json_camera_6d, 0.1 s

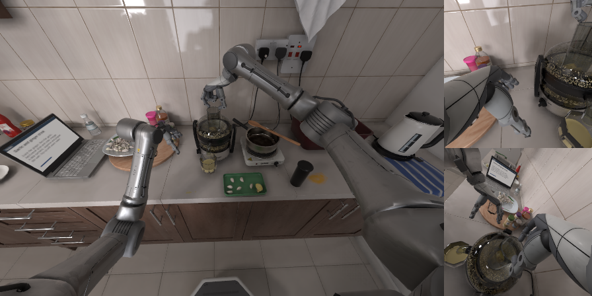R -35 -180 668, 0 73 68, -93 -26 27, 22, tips 15 24 122, 17 78 124, 7 47 80, -11 43 71. L -208 -26 710, 49 56 67, 20 67 -71, 101, tips 9 7 134, 25 -110 136, 6 -110 136, -11 -110 132. Base. Head -3 43. Camera 599, 0 -73 -68
{"right": {"position": [-0.035, -0.180, 0.668], "rotation": [-0.373, 0.630, -0.681, -0.928, -0.256, 0.272], "gripper": 0.022, "thumb": [0.015, 0.024, 0.122], "index": [0.017, 0.078, 0.124], "middle": [0.007, 0.047, 0.080], "ring": [-0.011, 0.043, 0.071]}, "left": {"position": [-0.208, -0.026, 0.710], "rotation": [0.848, -0.483, -0.220, 0.200, 0.675, -0.710], "gripper": 0.101, "thumb": [0.009, 0.007, 0.134], "index": [0.025, -0.110, 0.136], "middle": [0.006, -0.110, 0.136], "ring": [-0.011, -0.110, 0.132]}, "base": [0.000, 0.000, 0.000], "head": [-0.051, 0.749]}

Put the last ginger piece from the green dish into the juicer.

{"right": {"position": [-0.029, -0.186, 0.650], "rotation": [-0.361, 0.632, -0.686, -0.933, -0.247, 0.264], "gripper": 0.018, "thumb": [0.016, 0.027, 0.121], "index": [0.017, 0.074, 0.123], "middle": [0.007, 0.047, 0.079], "ring": [-0.011, 0.043, 0.070]}, "left": {"position": [-0.208, -0.026, 0.710], "rotation": [0.848, -0.482, -0.220, 0.200, 0.675, -0.710], "gripper": 0.101, "thumb": [0.009, 0.008, 0.134], "index": [0.025, -0.110, 0.136], "middle": [0.006, -0.110, 0.136], "ring": [-0.011, -0.110, 0.132]}, "base": [0.000, 0.000, 0.000], "head": [-0.051, 0.749]}
